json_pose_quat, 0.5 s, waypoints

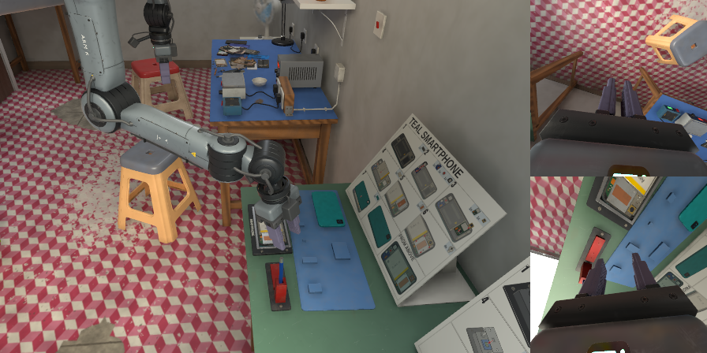R 160 -603 105, 15 -19 -97, 98 -12 18, 46. L 455 70 227, -1 0 -100, 62 79 0, 15. Base. Camera -405 -906 721, 68 44 -58, 56 -83 3
{"right": {"position": [0.160, -0.603, 0.105], "rotation": [0.124, 0.749, 0.651, -0.004], "gripper": 0.046}, "left": {"position": [0.455, 0.070, 0.227], "rotation": [0.002, -0.326, -0.945, 0.002], "gripper": 0.015}, "base": [0.000, 0.000, 0.000]}

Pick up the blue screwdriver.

{"right": {"position": [0.110, -0.616, 0.086], "rotation": [0.008, 0.931, 0.364, 0.002]}, "left": {"position": [0.455, 0.070, 0.226], "rotation": [0.003, -0.333, -0.943, 0.003]}, "base": [0.000, 0.000, 0.001]}
